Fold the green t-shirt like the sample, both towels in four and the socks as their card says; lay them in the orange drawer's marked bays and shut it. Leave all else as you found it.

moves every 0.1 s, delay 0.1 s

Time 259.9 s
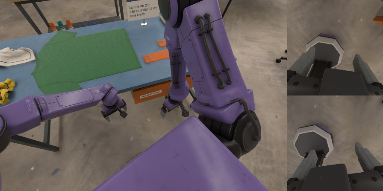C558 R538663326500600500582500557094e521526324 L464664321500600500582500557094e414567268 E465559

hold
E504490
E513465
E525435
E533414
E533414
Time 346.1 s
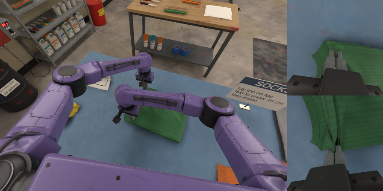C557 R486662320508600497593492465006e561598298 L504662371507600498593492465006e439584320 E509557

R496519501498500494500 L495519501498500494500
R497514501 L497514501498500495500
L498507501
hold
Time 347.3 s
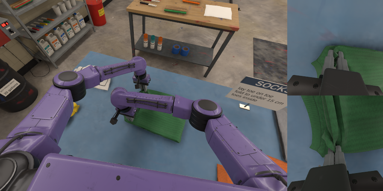C557 R484669321515599494592484465014e553600296 L503669372515599494592484465014e437589319 E509557

R498500500
R498499501500500500513 L498499501500500500514
R498499501 L498499500
R497497501 L498497500501500501500
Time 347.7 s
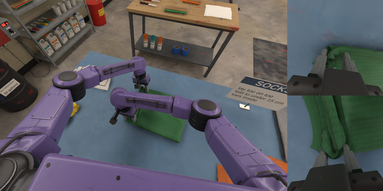C557 R483669321515599494592484465040e553600296 L502669372515599494592484465040e437589319 E509557

R496489500502500504500 L496490500502500505500
R495480500504500508500e517497503 L495480501503500509500
R495474501505500512500 L495474501504500511500e502484503
R498472499504500512500 L494472501504500511500
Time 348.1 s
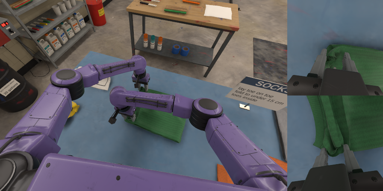C557 R482666321511599496593488465040e555599297 L501666372510599496593489465040e436586320 E509557

R509472492 L487472501503500508500
R521472485e534488504 L477471502
R529472479500500501500e537487503 L471471502
R531472478e538486501 L470471503
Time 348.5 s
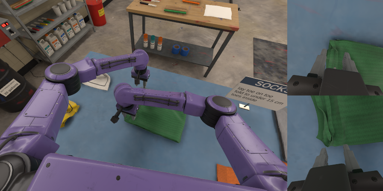C557 R484657319500600500594500465040e565596298 L496657373500600500594500465040e433580321 E509557

R532472477e536483500 L471472502
R531474479e532483499 L474474502
R522482486e521487499 L482483501
Re510495499 L491491501
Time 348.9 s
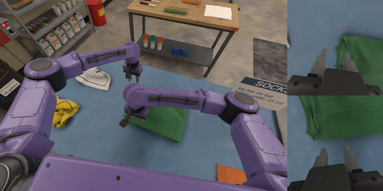C557 R495647312499600501594501465040e578591298 L486647374500600501594500465040e424575319 E509557

R502498498
hold
hold
R519496500500498499500 L493496485500498500500
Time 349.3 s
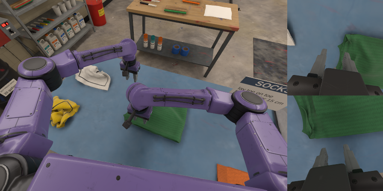C557 R497644310500600500594500465040e581590298 L484644374500600500594500465040e422574319 E509557

R537491501500497500503e534494490 L486491471500497500503
R552487502500496500500e547493484 L480487460500495500500
R554486501500495500500e548493480 L480486457500495500500
R555486501500495500500e546492477 L479486457499495500500
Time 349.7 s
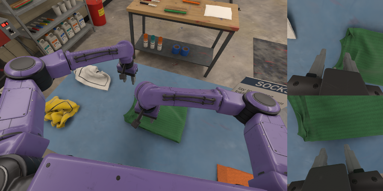C557 R507642310500600500595500468043e590588295 L480642366500600501595500468043e414571316 E509557

R554487502500495499503e546491474 L479487458499495500500
R554487503499495499500e544492471 L478487458499495500500
R554487502499495499500e541494468 L478487458499495500504
R555486502500495499500e539494465 L478487458499495501500
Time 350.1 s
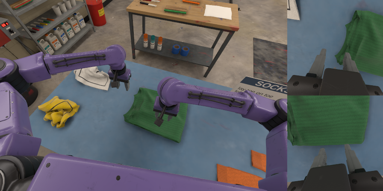C557 R526637311500600501596500473046e606585286 L473637352501600501596500474043e401567309 E509557

R555487501500495499500 L479487458499495501500
R555487502500495499500 L479487458499495501500e472498474
R554487502499495500504 L479487457499495500500
R554487503499496500500 L478487457499496500500
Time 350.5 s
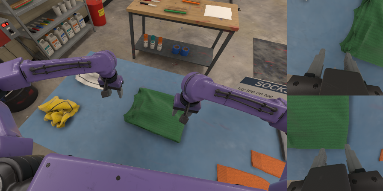C557 R545633312500600501598500479046e620583273 L465633337500600501598500479047e390565301 E509557

R551487502499496500500e523492462 L480487460499496500503
R536491501500497499500 L486491472
R519495500 L493496486
L498499496
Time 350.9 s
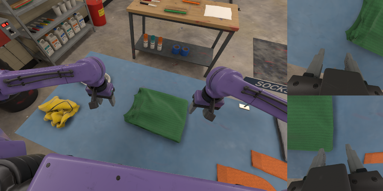C557 R562628313499600500599501484050e628580261 L458628324501600501599500484050e381565291 E509557

hold
hold
hold
R500500499
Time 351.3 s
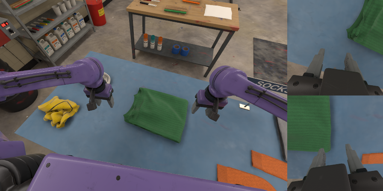C557 R564628312500600500599500485050e629579259 L458628323500600500599500484050e381565289 E509557

hold
hold
hold
hold
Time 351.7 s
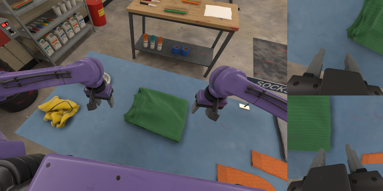C557 R564628312500600500599500485050e628579260 L458628323500600500599500484050e381565290 E509557

B499500500
B491500500
B477500500
B461500500
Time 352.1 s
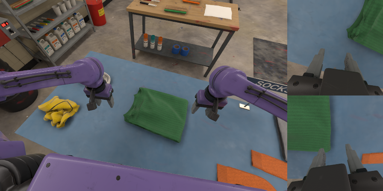C557 R563628312500600500599500485050e628579259 L458628322500600500599500484050e381565289 E509557

B450500500
B443500500
B443500500
B448500500
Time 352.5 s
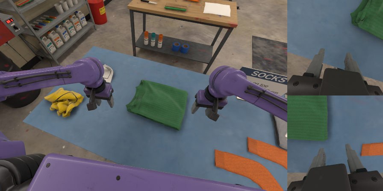C557 R564628313500600500599500485050e629579260 L458628323500600500599500484050e381565290 E509557

B460500500
B475500500
B490500501
B499500506
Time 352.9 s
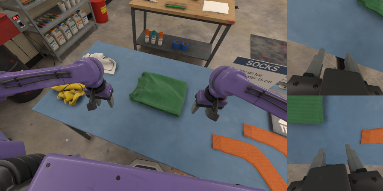C556 R564628313500600501599500485050e629580261 L458628323500600500599500484050e381565291 E509557

B501500513
B501500523
B500500531
L498499497 B500500539
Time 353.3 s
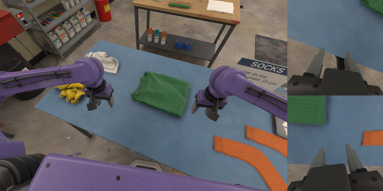C557 R563628312500600500599500485050e628579259 L457628322500600500599500484050e380565289 E509557

R498499500 L498500499500499500500 B500500546
B500500553
B500500560
B500500566
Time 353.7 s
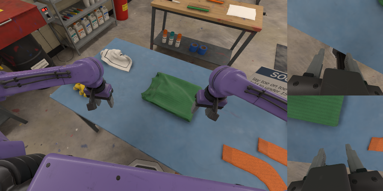C557 R563628313500600500599500485050e628579260 L457628323500600500599500485050e381565290 E509557

B500500571
B500500575
B500500580
B500500583
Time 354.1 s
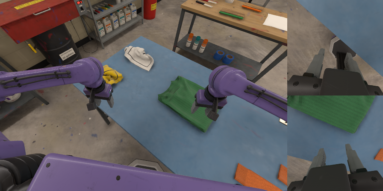C557 R563628313500600500599500485050e628579260 L457628323500600500599500485050e381565290 E509557

B500500585
R499500500 L499500499 B500500586
B500500588
B500500588
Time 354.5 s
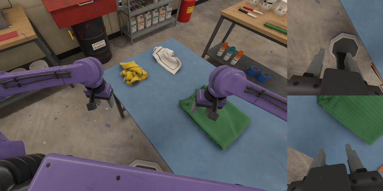C557 R563628313500600500599500485050e628579260 L457628323500600500599500485050e381565289 E509557

B500500587
B500500585
B500500582
B500500579
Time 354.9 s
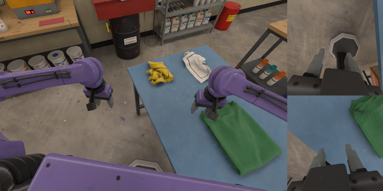C557 R563628313500600500599500485050e628579260 L457628323500600500599500485050e381565289 E509557

B500500575
B500500570
B500500564
R501500499 L501500500 B500500558
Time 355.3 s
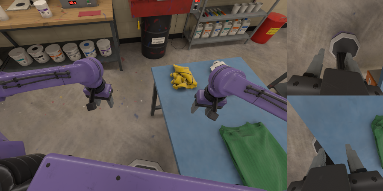C557 R563628313500600500599500485050e628579260 L457628323500600500599500485050e381565289 E509557

B500500552
B500500545
B500500537
L501499500 B500500529
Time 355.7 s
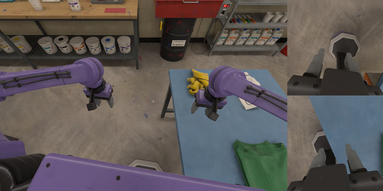C557 R563628313500600500599500485050e628579260 L457628323500600500599500485050e381565289 E509557

R501500500 B500500521
B500500513
R502500499 L501500500 B501500505
B506500500
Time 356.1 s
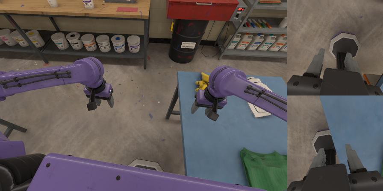C557 R563628313500600500599500485050e628579260 L458628323500600500599500485050e381565290 E509557

B514500499
B523500499
B532500500
B540500500
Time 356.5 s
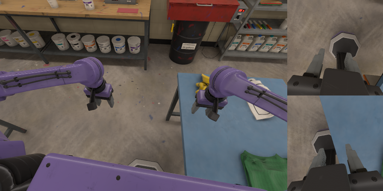C556 R564628313500600501599500485050e629579261 L458628323500600500599500485050e381565291 E509557

B548500500
B554500500
B560500500
B565500500
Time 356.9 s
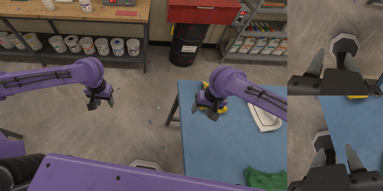C557 R564628313500600500599500485050e629579260 L458628323500600500599500485050e381565290 E509557

B569500500
B572500500
B574500500
B574500501
